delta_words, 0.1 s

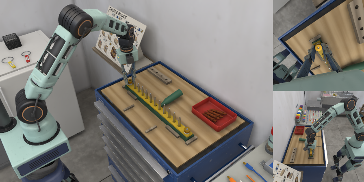R -84 831 1133, 1 100 0, 94 -1 33, 26. Base. Camera 905, -4 63 78, 100 6 0

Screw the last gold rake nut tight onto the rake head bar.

R down 1 cw 30 close 26 B500500500
